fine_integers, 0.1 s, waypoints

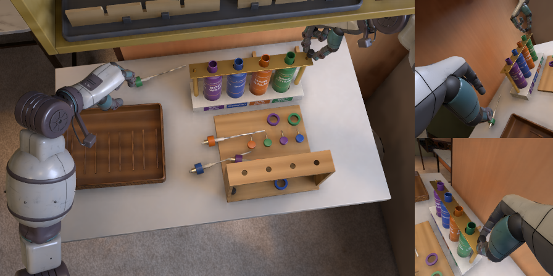R 823 -282 234, -13 23 -96, 82 57 2, 5, tips 21 38 152, 24 70 154, 9 56 79. L 742 233 269, 23 -21 -95, -71 63 -31, 20, tips 22 -30 153, 22 -86 154, 9 -54 93. Base. Camera 263 77 1195, 33 -4 -94, -13 -99 0
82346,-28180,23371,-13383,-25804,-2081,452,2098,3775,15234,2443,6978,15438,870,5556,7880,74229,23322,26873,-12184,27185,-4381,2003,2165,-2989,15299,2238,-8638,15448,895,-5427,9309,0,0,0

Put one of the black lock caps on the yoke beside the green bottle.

82783,-28321,23416,-13551,-25852,-2109,0,2397,4676,15034,2642,5978,15139,869,5559,7871,74186,23207,27031,-12087,27180,-4372,2114,2164,-2988,15367,2230,-8600,15441,893,-5435,9328,8,-19,7
